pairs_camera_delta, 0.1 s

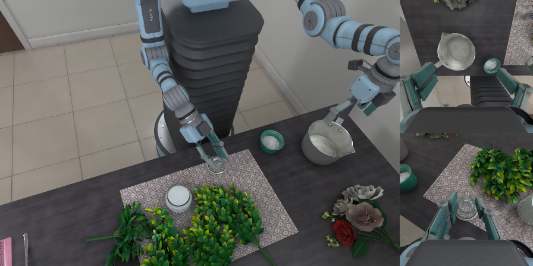R 53 81 777, 53 79 31, -66 61 -44, 39. L 410 -48 689, -6 54 84, -93 27 -24, 120. Camera 1511, 6 -54 -84

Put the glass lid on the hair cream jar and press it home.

R: position x=+1 y=-5 z=-8 rotation rx=+0.0 ry=-0.1 rz=+0.1 grip=-10 | L: position x=+0 y=+0 z=+0
